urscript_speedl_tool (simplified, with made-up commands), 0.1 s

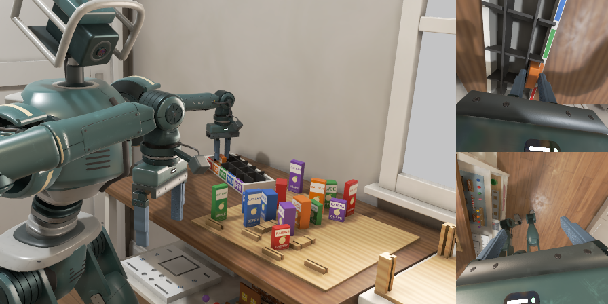R -101 404 866, 0 100 0, -39 0 -92, 110. L 4 579 1850, 1 100 0, -90 1 -43, 26. Base. Camera 647, 1 29 96, 100 -4 0

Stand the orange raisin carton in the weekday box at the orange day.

right: speedl(in_tool([0.000, 0.000, 0.000, 0.00, 0.00, 0.00]), a=5)
right: rq_move(0)
left: speedl(in_tool([0.000, 0.000, 0.000, 0.00, 0.00, 0.00]), a=5)
left: rq_move(187)
set_base([0.000, 0.000, 0.00])
